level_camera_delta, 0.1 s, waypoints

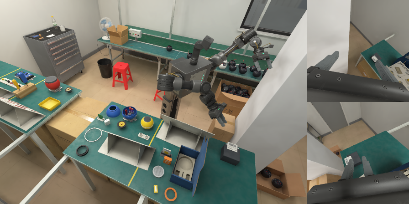R 502 763 637, 60 65 -47, -62 0 -78, 25. L 867 558 1012, 30 62 -73, -93 0 -38, 110. Base. Camera 1140, 4 68 73, 100 -5 0

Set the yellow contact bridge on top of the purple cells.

R460520490500499500500 L500500500500499499500 B500500500
